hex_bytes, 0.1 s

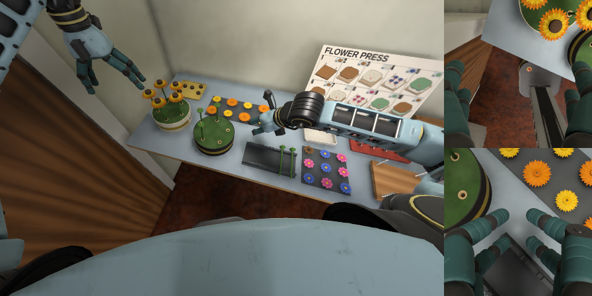R 135 443 363, -30 83 48, 87 3 49, 18, tips 19 -17 131, 19 17 131, -19 17 131, -19 -17 131. L -299 269 371, 0 100 0, 99 0 14, 112, tips 19 66 131, 19 -66 131, -19 -66 131, -19 66 131. Base. Camera 549, 0 86 51, 100 0 0

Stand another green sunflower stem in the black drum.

77D8417D07A779F8C2D7D800800800800800800800800800800800800800800800800800800000800800800800800800800800800800800800800800800
